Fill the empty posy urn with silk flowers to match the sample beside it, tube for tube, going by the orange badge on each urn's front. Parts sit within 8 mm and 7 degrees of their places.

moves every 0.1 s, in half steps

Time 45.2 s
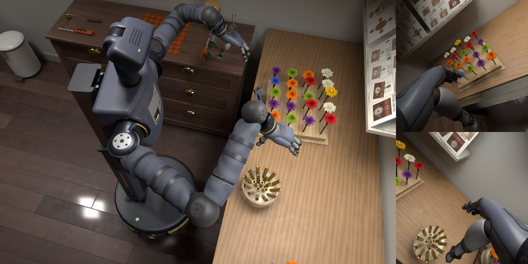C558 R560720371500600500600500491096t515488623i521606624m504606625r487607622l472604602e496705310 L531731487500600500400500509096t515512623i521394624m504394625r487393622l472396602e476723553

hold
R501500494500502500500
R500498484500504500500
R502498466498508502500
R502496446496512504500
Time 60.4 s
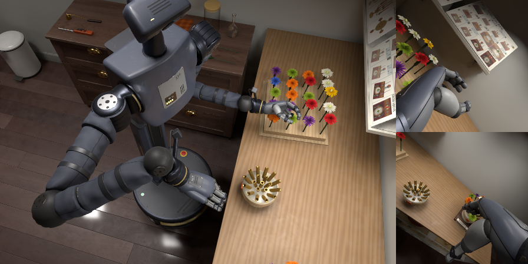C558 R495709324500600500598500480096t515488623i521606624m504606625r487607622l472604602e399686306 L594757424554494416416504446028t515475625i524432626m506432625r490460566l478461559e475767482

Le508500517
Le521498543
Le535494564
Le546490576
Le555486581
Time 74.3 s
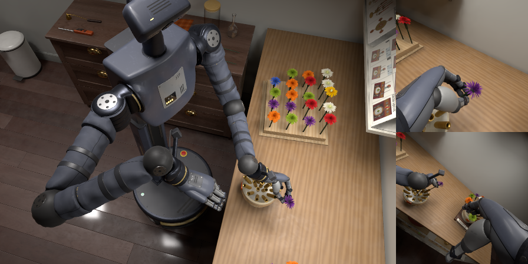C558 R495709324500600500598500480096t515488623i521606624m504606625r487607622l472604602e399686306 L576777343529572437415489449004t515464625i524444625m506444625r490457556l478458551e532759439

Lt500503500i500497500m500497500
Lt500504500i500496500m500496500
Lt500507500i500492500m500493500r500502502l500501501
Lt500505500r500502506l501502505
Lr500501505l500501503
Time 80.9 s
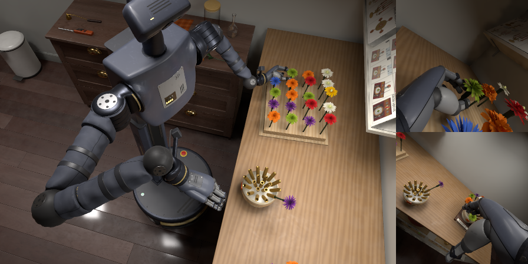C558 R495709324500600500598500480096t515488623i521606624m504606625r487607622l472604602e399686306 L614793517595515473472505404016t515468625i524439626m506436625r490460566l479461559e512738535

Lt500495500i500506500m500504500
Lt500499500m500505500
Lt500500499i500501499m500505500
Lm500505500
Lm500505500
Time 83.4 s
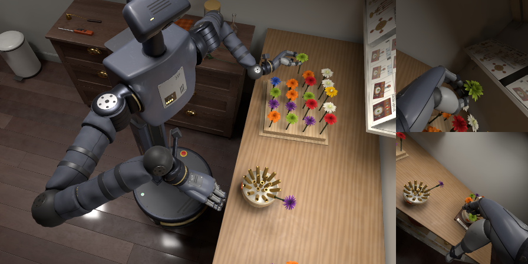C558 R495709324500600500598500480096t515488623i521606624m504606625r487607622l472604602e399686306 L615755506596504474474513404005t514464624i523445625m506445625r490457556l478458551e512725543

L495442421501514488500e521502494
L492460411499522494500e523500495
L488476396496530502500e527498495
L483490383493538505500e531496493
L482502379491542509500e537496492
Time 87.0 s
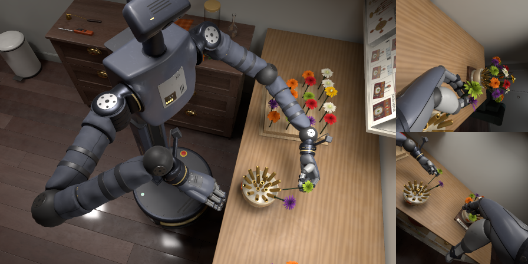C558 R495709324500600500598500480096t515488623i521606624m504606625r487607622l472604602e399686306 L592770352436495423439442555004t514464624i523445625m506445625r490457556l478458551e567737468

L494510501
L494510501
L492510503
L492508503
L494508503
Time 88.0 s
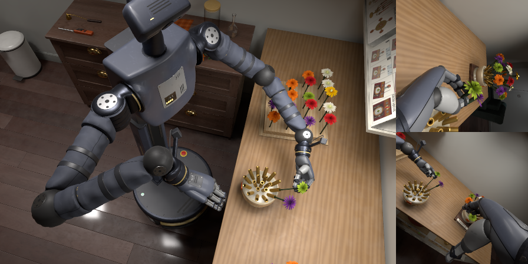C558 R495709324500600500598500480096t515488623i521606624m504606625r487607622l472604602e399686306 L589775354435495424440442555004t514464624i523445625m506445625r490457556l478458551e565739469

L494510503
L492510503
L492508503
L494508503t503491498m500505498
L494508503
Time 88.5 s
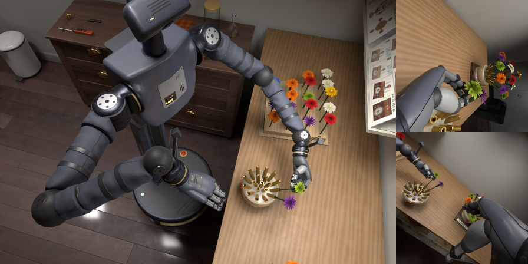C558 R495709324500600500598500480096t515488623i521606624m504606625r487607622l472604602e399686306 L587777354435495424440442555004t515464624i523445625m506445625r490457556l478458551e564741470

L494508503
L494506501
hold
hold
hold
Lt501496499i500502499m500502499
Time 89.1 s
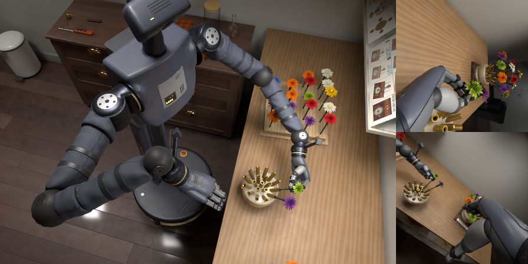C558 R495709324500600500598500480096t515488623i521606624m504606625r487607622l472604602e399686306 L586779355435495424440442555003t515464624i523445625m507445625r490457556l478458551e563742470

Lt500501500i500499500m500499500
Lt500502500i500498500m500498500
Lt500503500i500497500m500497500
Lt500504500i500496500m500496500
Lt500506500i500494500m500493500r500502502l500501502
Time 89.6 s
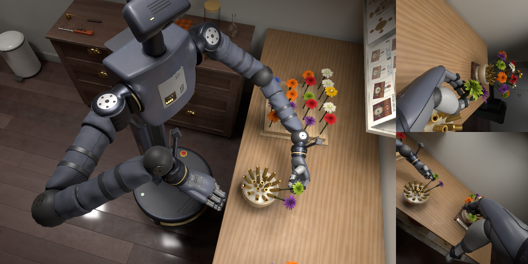C558 R495709324500600500598500480096t515488623i521606624m504606625r487607622l472604602e399686306 L586778355435495424440442555012t515468624i524441625m507441625r490457556l478458551e563742470

Lt500504500i500494501m500493501r500501504l500502503
Lr500502507l501502506
Ll500501504
Lr500500504l500500503
L503504506t500504500i500496500m500496500r500500502l500500502
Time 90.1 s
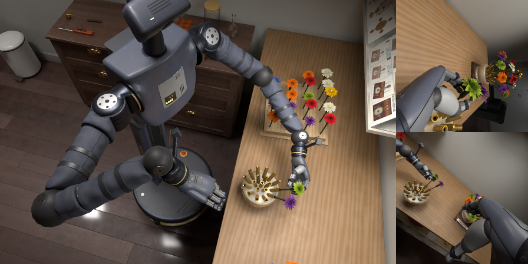C558 R495709324500600500598500480096t515488623i521606624m504606625r487607622l472604602e399686306 L586778355435495424440442555021t515471624i524436626m507435626r490459563l478460557e563742470

L506506515502500500500r500500502
L515508526502502498500
L526508537502504496500r500501502l501500501
L531508544504504496500
L529506542502500496500e510488521
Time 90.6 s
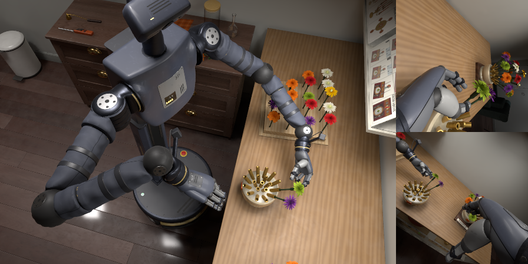C558 R495709324500600500598500480096t515488623i521606624m504606625r487607622l472604602e399686306 L592781363434498425440442555028t514475624i524432626m507432626r490460566l479460559e564741473

L524500541501494494500l500501501e504492535
L519492546501488492500e494500556
L514482554499478488500
L511472560498470484500
L509464565496464479500
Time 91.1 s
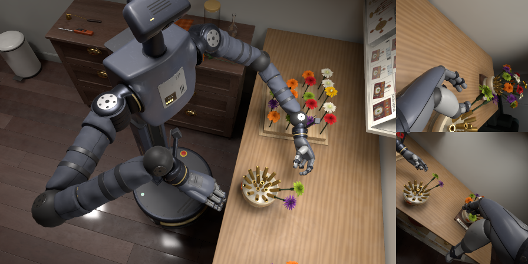C558 R495709324500600500598500480096t515488623i521606624m504606625r487607622l472604602e399686306 L597777377449504414425449542028t514475624i524432626m507431626r490460566l479461560e562739490

L506460567497460477500
L506460569497460477500
L508458571497458475500
L510458576497458475500
L511460580497458477500
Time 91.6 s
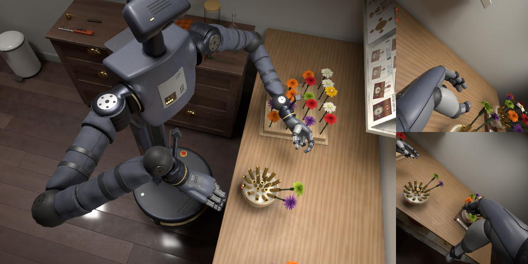C558 R495709324500600500598500480096t515488623i521606624m504606625r487607622l472604602e399686306 L600766396487510401405469510028t514475624i524432626m507431626r490460566l479461560e555732513

L514468588497458477500
L517474595497458475500
L520480603497458475500e446496550
L524488611497456477500e446494546
L527496620498458480500e453488543
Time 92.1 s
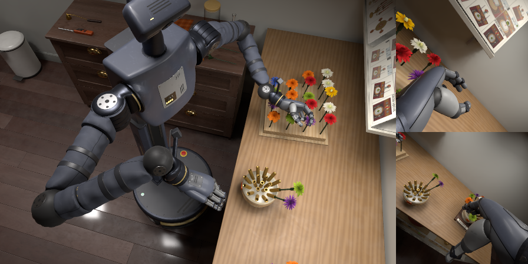C558 R495709324500600500598500480096t515488623i521606624m504606625r487607622l472604602e399686306 L607760423527507404404490472028t514475624i524432626m507431626r490460566l479461560e542728528

L528500624498460480500e459484538
L530502624498462482500
L530500624500466484500
L532498624502468486500
L532496624502470486500
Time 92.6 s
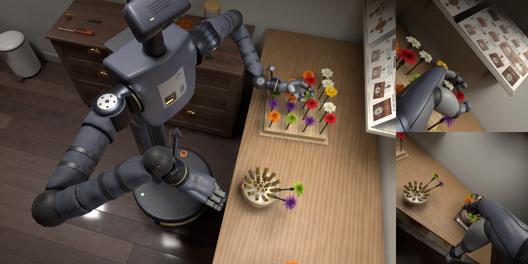C558 R495709324500600500598500480096t515488623i521606624m504606625r487607622l472604602e399686306 L615759456555501417417504445028t514475624i524432626m507431626r490460566l479461560e534721537

L532496624501470488500
L532496626503472490500e475476521
L528502628505474493500e476476519
L524508628505476494500e474484515
L516522625504478496500e472494513
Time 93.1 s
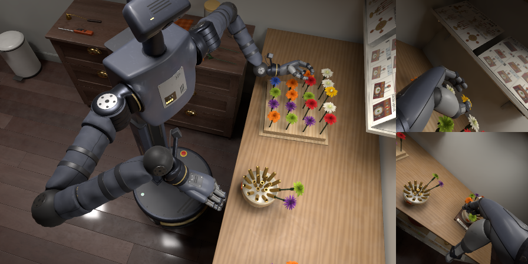C558 R495709324500600500598500480096t515488623i521606624m504606625r487607622l472604602e399686306 L622758487571499430431512429028t514475624i524432626m507431626r490460566l479461560e527714543

L509536620504482500500e477504507
L499554611504484504500e479510504
L495570600503488506500e488520497
L493584582505492511500e495532489
L493594564505496513500e498540484
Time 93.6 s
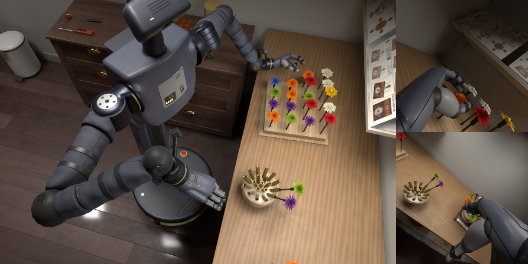C558 R495708324500600500598500480096t515488623i521606624m504606625r487607622l472604602e399686306 L622777516579506439439512422028t514475624i524432626m507431626r490460566l479461560e523718543

L493588543502498514500e502542482
L497576526502500514500e504538482
L501556512503500512500e504528484
L501536506501500508500e503518488
L500518502
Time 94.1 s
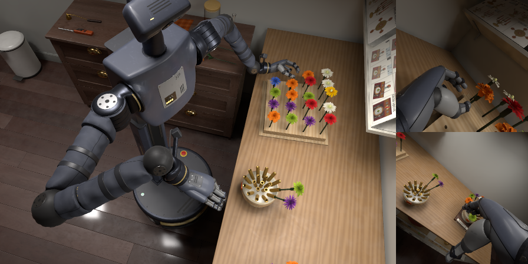C558 R495709324500600500598500480096t515488623i521606624m504606625r487607622l472604602e399686306 L622792522578514439438507422028t514475624i524432626m507431626r490460566l479461560e524727538

L500508500
L500502500
hold
hold
L508498497
L519498490
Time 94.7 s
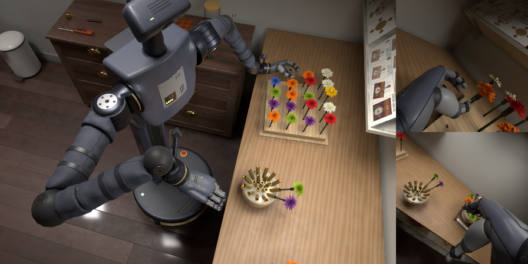C558 R495709324500600500598500480096t515488623i521606624m504606625r487607622l472604602e399686306 L622793521578514439438507422028t514475624i524432626m507431626r490460566l479461560e524728538

L530498481
L539500472
L542500471
L537500472
L529498477
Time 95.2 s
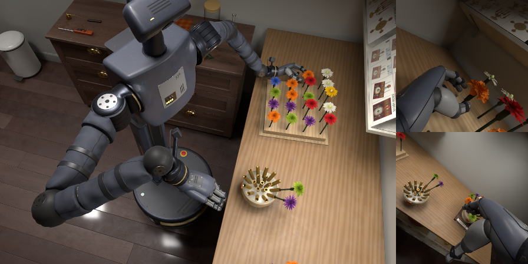C558 R495709324500600500598500480096t515488623i521606624m504606625r487607622l472604602e399686306 L631793516578514439438507422028t514475624i524432626m507431626r490460566l479461560e528732533

L518496486
L509496493
hold
hold
L500498500t501499500i500502500m500502500
Lt501495500i500506500m500506500
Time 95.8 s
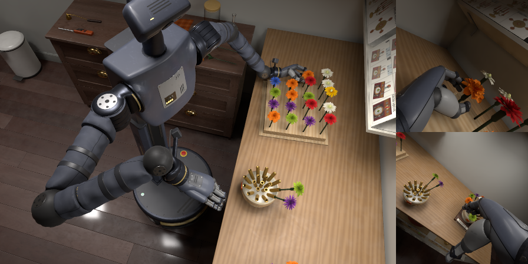C558 R495709324500600500598500480096t515488623i521606624m504606625r487607622l472604602e399686306 L635793513578514439438507422028t514475624i524432626m507432626r490460566l479461560e529733532

hold
Lt500495500i500506500m500506500
Lt500496500i500506500m500506500
Lt500496500i500506500m500506500
Lt500496500i500506500m500506500
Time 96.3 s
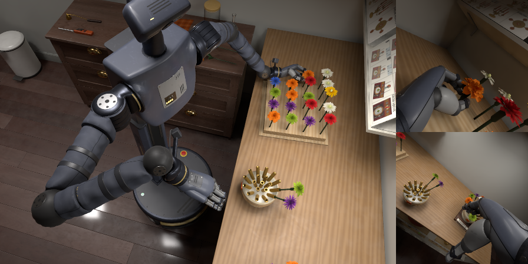C558 R495709324500600500598500480096t515488623i521606624m504606625r487607622l472604602e399686306 L635792513578514439438507422011t515468624i524442626m507441626r490460566l479461560e529733532

Lt500495500i500507500m500506500
Lt500500499i500501499m500506499
Lt500495498i499503498m499502498
Lt501490497i498504498m499503498r500500498l500499498
Lt501485496i499506498m499504497r500500497l501500497
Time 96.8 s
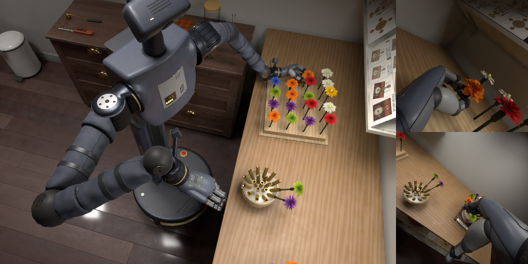C558 R495709324500600500598500480096t515488623i521606624m504606625r487607622l472604602e399686306 L635792513578514439438507422008t515468624i524444626m506445625r490460566l479461559e529733532

Li499506498l501499497
Lr500500497l501499497
Lt501488497i498507498r500500497
Lr500500497l500500498
Lm500505498r500500497l500500498
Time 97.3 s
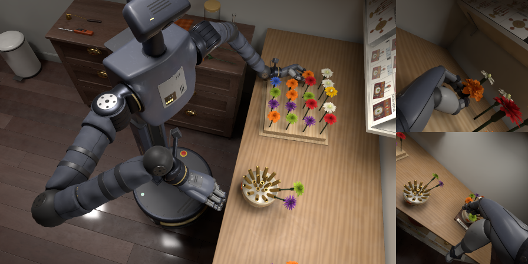C558 R495709324500600500598500480096t515488623i521606624m504606625r487607622l472604602e399686306 L635792513578514439438507422006t515466624i524444626m506445625r490460561l479460555e529733532

hold
Lr500499497l500499498
L500494500
L500484500
L500468500r499499499l500499498e504468519
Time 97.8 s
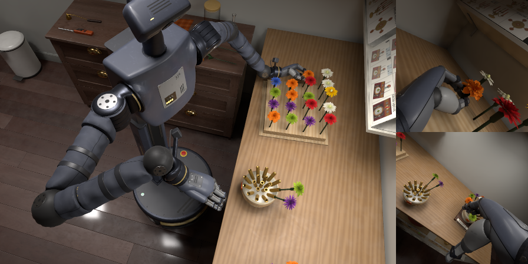C558 R495709324500600500598500480096t515488623i521606624m504606625r487607622l472604602e399686306 L635791513578515439438507422005t515465624i524445626m507445625r490459558l479459552e529732533

L498450500
L498432498500500496500
L501418494501500494500r500499499
L501404488502496486500
L502390480501490476500e492462519
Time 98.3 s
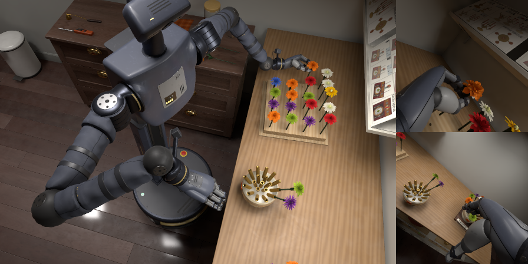C558 R495709324500600500598500480096t515488623i521606624m504606625r487607622l472604602e399686306 L635772512580511440439511421005t515465624i523445626m507445625r490458556l478458551e529718541

L499390470499488472500e488478513
L497396457499490472500e491496505
L494416445499492476500e494512497
L490438432496494481500e501520492
L483456416493498487500e510524487
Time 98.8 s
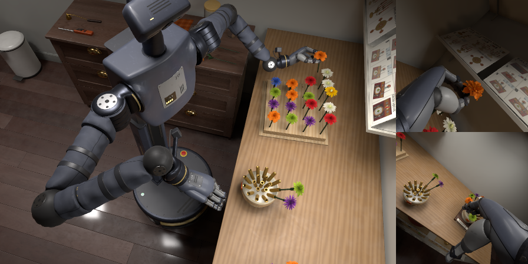C558 R495709324500600500598500480096t515488623i521606624m504606625r487607622l472604602e399686306 L634747499585493448450522416004t515465624i523445626m507445625r490458556l478458551e527717542

L477470399491502493500e516528482
L473482384490504499500e521536474
L470494376491506505500e522544468
L466502375491508511500e518552462
L462508377490508513500e513560455
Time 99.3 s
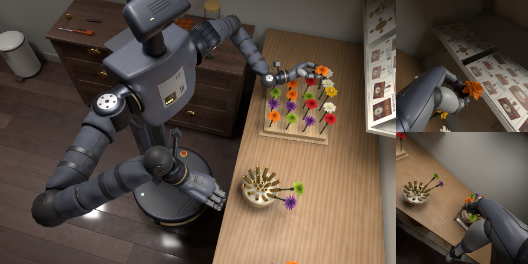C558 R495709324500600500598500480096t515488623i521606624m504606625r487607622l472604602e399686306 L626743469584489446448514416004t515465624i523446626m507446625r490458556l478458551e532728534

L462516377492510515500e510566447
L462522377494510517500e507570438
L461526379494510519500e504572432
L461532381494510519500e501572424
L461540383496510518500e497568417
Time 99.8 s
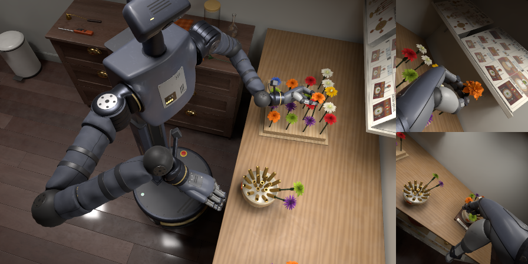C558 R495709324500600500598500480096t515488623i521606624m504606625r487607622l472604602e399686306 L616749436580498440440499420004t515464624i523446626m507446625r490458556l478458551e534747516

L465544385496508518500e494562411
L467546385496508518500e493554407
L467546385498508520500e493546405
L467542385499508526500e493540403
L467534387500506532500e495532399
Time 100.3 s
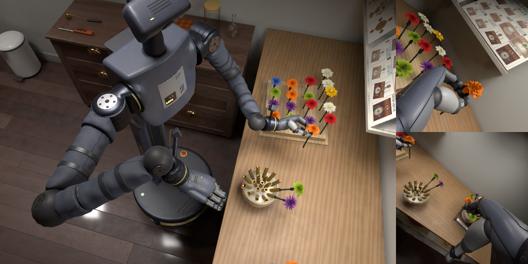C558 R495709324500600500598500480096t515488623i521606624m504606625r487607622l472604602e399686306 L607761405575511435437485424003t515464624i523446626m507446625r490458556l478458551e532762491

L468522394504504539500e498522395
L469510398507504543500e503512390
L470504408509504545500e504502392
L471502420509504545500e504494398
L471502436508502539500e500490413
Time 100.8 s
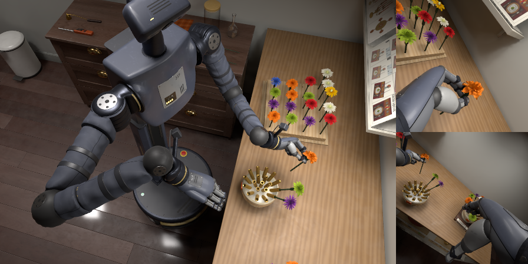C558 R495709324500600500598500480096t515488623i521606624m504606625r487607622l472604602e399686306 L599766380565539434443468425003t515464624i523446626m507446625r490458556l478458551e532764462

L473506451507502531500e498492431
L478510467504500521500e495494457
L482514484503500510500e492498479
L489512495502500504500
hold
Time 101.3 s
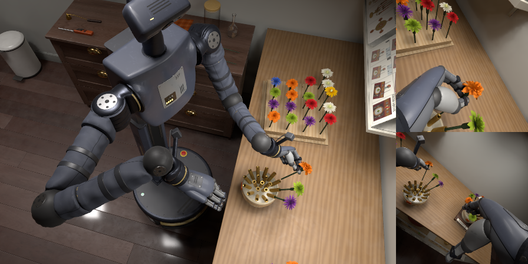C558 R495709324500600500598500480096t515488623i521606624m504606625r487607622l472604602e399686306 L593769370555554436450460423003t515464624i523446626m507446625r490458556l478458551e531763452

hold
hold
hold
L502504502496498500500
L502506502494496499500
L498508502
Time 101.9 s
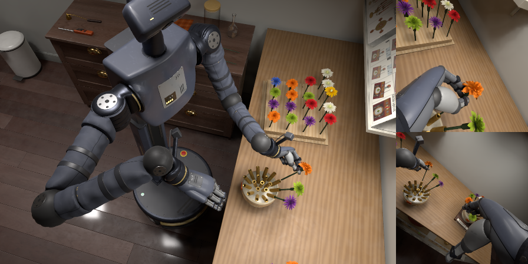C558 R495709324500600500598500480096t515488623i521606624m504606625r487607622l472604602e399686306 L593770371556552435451458424003t515464624i523446626m507446625r490458556l478458551e530764452

L494508501
L492510499
L492508499
L494508499
L494510499
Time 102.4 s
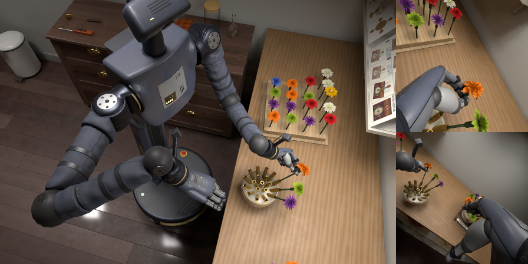C558 R495709324500600500598500480096t515488623i521606624m504606625r487607622l472604602e399686306 L591772370556552435451458424003t515464624i523446626m507446625r490458556l478458551e529764453

L492510499
L492510501
L492510501
L494508499
L494508499
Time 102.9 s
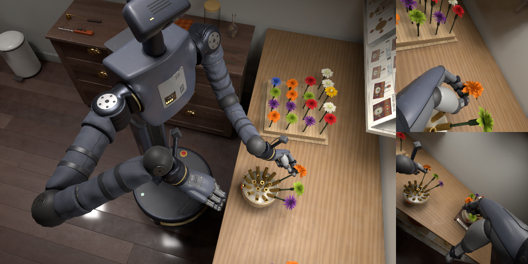C558 R495709324500600500598500480096t515488623i521606624m504606625r487607622l472604602e399686306 L589775370556552435451458424003t515464624i523446626m507446625r490458556l478458551e527765453

L492508499
L492510499
L492510499
L494510499
L494506499
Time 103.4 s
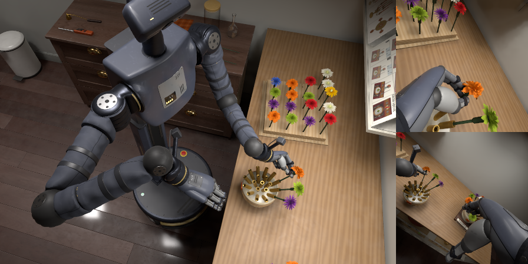C558 R495709324500600500598500480096t515488623i521606624m504606625r487607622l472604602e399686306 L587778370556552435451458424003t515464624i523446626m507446625r490458556l478458551e525766454

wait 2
L500500500
hold
Lt501494498i500503499m500503499
Lt500499500i500501500m500501500
Lt500501500i500499500m500499500
Lt500503500i500497500m500497500
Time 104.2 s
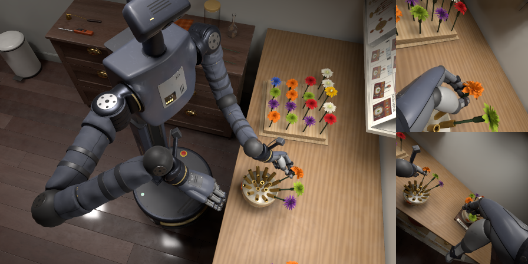C558 R495709324500600500598500480096t515488623i521606624m504606625r487607622l472604602e399686306 L587778370556552435451458424005t515465624i524445626m507445626r490458556l478458551e525766454

Lt500503500i500496500m500496500
Lt500506500i500491500m500492500r500501501l500501501
Lm500492500r500503503
Lt500503500r500501506l501502505
Lr500501505l501501504
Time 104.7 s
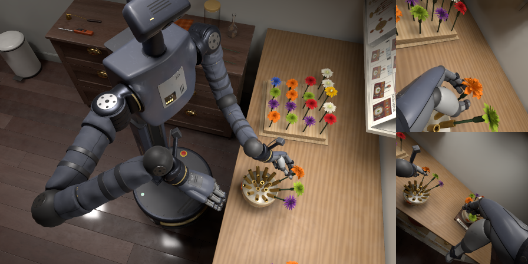C558 R495709324500600500598500480096t515488623i521606624m504606625r487607622l472604602e399686306 L587778370556552435451458424021t515471624i524436626m507436625r490460559l478460553e525766454

hold
L498500504t500503500i500496500m500497500r500500502l501502503
L491498509r500500502
L480492516t500503500r500500502l500501502
L471484527r500500502l500500501
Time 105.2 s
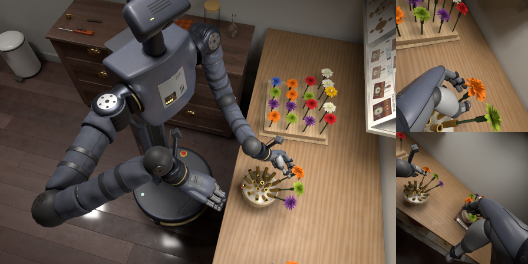C558 R495709324500600500598500480096t515488623i521606624m504606625r487607622l472604602e399686306 L585777371556552435451458424026t515474624i524432626m507432626r490460564l479462557e524767455

L466480534r500500502e490508531
L470480537498500498500l500499501e494508538
L484484538495502493500
L503490543489506489500l500499501
L522494553486510482500
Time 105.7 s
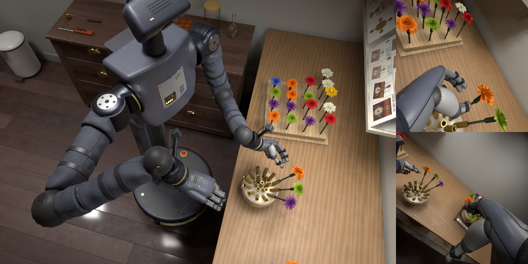C558 R495709324500600500598500480096t515488623i521606624m504606625r487607622l472604602e399686306 L579773380556549433449457426028t515475624i524432626m507432626r490460566l479461559e522768467

L539496563481512474500
L552494572475514469500
L561490581476514467500
L560484587478512465500e518454627
L556474593482510466500
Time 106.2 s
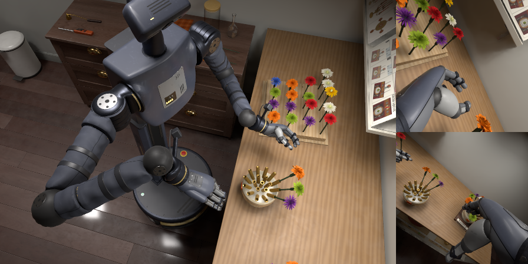C558 R495709324500600500598500480096t515488623i521606624m504606625r487607622l472604602e399686306 L591769398557520420430460440028t515475624i524432626m507432626r490460566l479461559e525762499

L551466600486506468500
L544460608489500473500
L537458613493496475500
L533460616497494475500
L531464618497494477500
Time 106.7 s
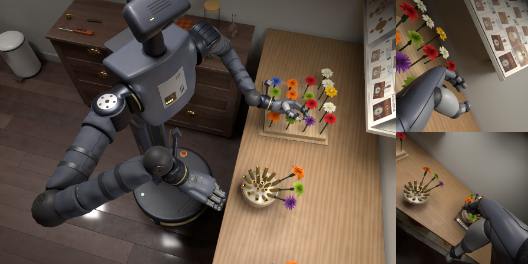C558 R495709324500600500598500480096t515488623i521606624m504606625r487607622l472604602e399686306 L603759427557497418420475446028t515475624i524432626m507432626r490460566l479461559e523746525

L531472620496494479500
L530480622498494482500
L530488622500496484500
L533496618500496486500e472458535
L533504613499496488500e485462526
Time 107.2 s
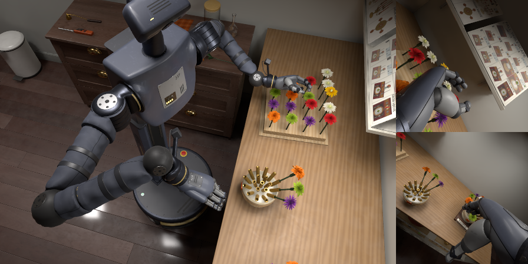C558 R495709324500600500598500480096t515488623i521606624m504606625r487607622l472604602e399686306 L612753462558486420419490443028t515475624i524432626m507432626r490460566l479461559e513732538

L536510609499498490500e498464520
L538518611501498492500e510464517
L538526611503498494500e524462515
L536536611507502495500
L528544606510506499500
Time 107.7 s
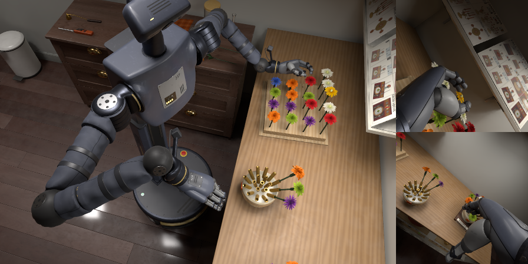C558 R495709324500600500598500480096t515488623i521606624m504606625r487607622l472604602e399686306 L622758492557484419418498443028t515475624i524432626m507432626r490460566l479461559e518722543

L518552593512510503500
L503560579515514506500
L486568567519518508500
L472576555521522508500
L457582537523526507500
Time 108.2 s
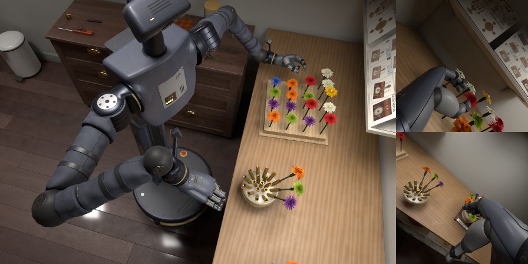C558 R495709324500600500598500480096t515488623i521606624m504606625r487607622l472604602e399686306 L621774511546498411411501454028t515475624i524432626m507432626r490460566l479461559e527719541

L451578521522528504500
L453566507518524502500
L462550498514518500500
L473532493510512499500
L483518494506508499500
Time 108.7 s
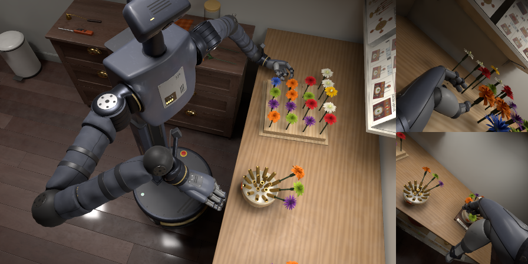C558 R495709324500600500598500480096t515488623i521606624m504606625r487607622l472604602e399686306 L609792513526515405403505474028t515475624i524432626m507432626r490460566l479461559e529727536

hold
hold
hold
L505500489
L511500475
